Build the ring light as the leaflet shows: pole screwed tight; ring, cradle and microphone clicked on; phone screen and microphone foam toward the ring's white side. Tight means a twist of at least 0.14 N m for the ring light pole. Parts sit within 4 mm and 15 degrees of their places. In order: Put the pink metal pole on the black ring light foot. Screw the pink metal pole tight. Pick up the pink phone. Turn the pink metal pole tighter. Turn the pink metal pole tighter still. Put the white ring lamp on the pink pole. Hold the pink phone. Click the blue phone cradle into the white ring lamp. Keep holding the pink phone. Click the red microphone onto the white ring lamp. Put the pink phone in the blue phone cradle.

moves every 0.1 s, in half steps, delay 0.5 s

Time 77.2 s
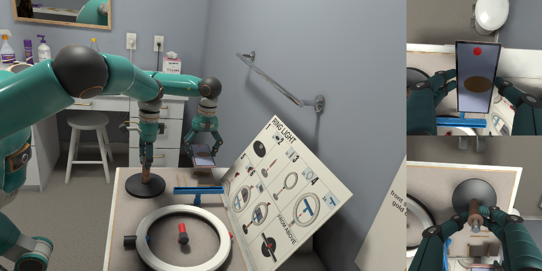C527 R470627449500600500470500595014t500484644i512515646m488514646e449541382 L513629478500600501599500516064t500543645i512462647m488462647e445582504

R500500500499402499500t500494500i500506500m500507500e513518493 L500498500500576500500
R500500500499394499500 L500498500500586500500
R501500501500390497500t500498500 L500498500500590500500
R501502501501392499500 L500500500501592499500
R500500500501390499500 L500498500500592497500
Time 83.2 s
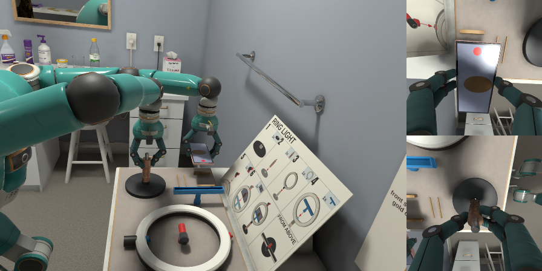C527 R470628449500600499401500485013t500484644i512515646m488514645e455551378 L513629478500600500402500481064t500543645i512462647m488462647e444581505

R496498499500554500500
R496498499500554503500
R494498500500554503500t500531482m500476488
R494498500500552500500
R500500500500486500500
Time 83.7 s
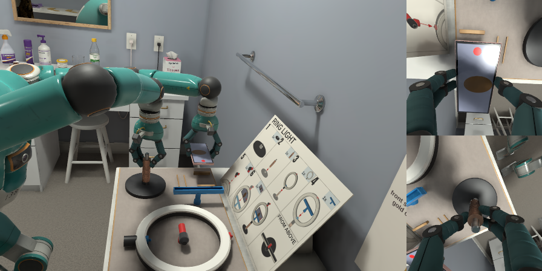C527 R470628449500600499407500537013t500484644i512515646m488514646e453547379 L513629477500600500402500481064t500543645i512462647m488462647e444581505

hold
hold
hold
hold
R499500499500508500500t500533480i500472486m500475487
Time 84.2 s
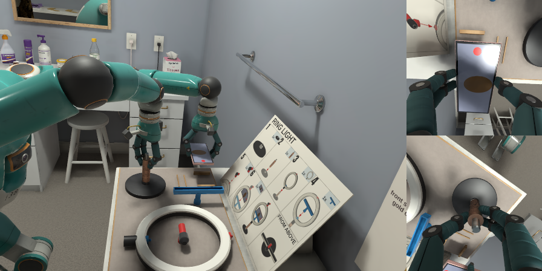C527 R470628449500600499422500563013t500485644i512516646m488513645e453546380 L513629477500600500402500481064t500543645i512462647m488462647e444581505

R499500499500518500500t500534479i500470485m500473486
R499500499500518500500t500535478m500473485
R499500501500514500500m500472485
hold
R500500500500504500500
hold
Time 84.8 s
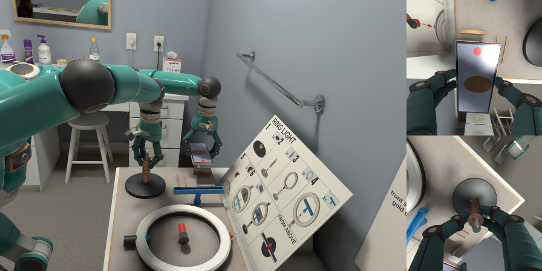C527 R470628449499600500423500564013t500485644i512516646m488513646e453546380 L513629477500600500402500481064t500543645i512462647m488462647e444581505

hold
R500498500499496499500t500519491i500484494m500485494
R499494501500490497500t500499500i500499500m500499500
R500486500501484499500t500499500i500501500m500501500
R500472500500480500500t500498500i500503500m500503500
R499444499501488499500t500498499i500503499m500503499
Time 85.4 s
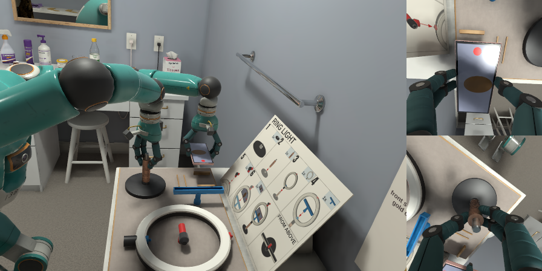C527 R470628449499600500427499568013t500485644i512515646m488513645e453546380 L513629477500600500402500481064t500543645i512462647m488462647e444581505

R500422494501494499500t500492500i500507500m500509500
R504424473501484499500t500482501i500516500m500518500
R509440450500474500500t500482501i500518500m500520500
R516464421500472500500t500486501i500514500m500515500
R518482401500474500500e496490410
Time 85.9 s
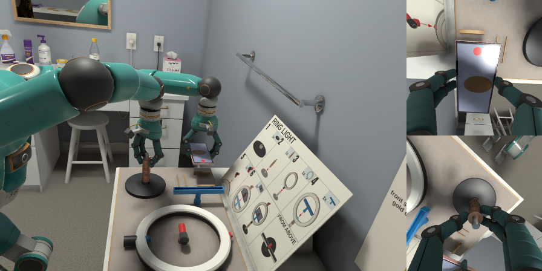C527 R470623449500600499419500559019t500481645i512519647m488516646e452544379 L513629478500600500402500481064t500543645i512462647m488462647e444581505

R519496394499478499500
R521502392499480499500
R519508391497480500500
R521514392499482501500
R519518394500484500500
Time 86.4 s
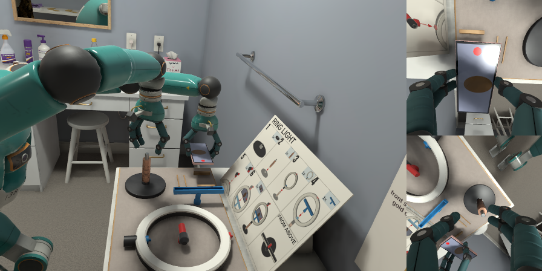C527 R473608435500600501409500542057t500463645i512536646m488536646e450538361 L513629478500600500402500481064t500543645i512462647m488462647e444581505

R519518394499484499500e475518417
R521520392499484499500e472520423
R521522395499484499500e470524427
R518526395497484500500e469528431
R519528396497484500500e466528437
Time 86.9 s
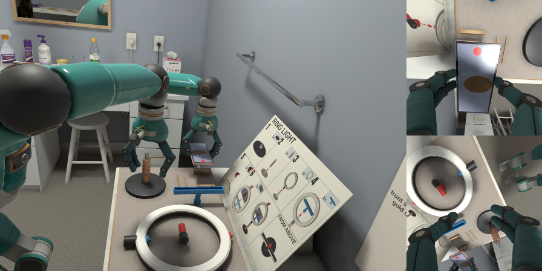C527 R478609406500600501403500525060t500461646i512538646m488538646e446543335 L513629477500600500402500481064t500543645i512462647m488462647e444581505

R521532395500482500500e465530441
R519532399500482500500
R517532408499482499500
R514530422499482499500
R512526442499486499500
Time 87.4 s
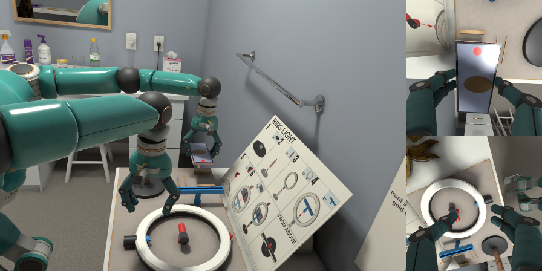C527 R483616377500600500400500509060t500461646i512538646m488538646e437550315 L513629477500600500402500481064t500543645i512462647m488462647e444581505

R509522459499488499500
R505512477
hold
hold
hold
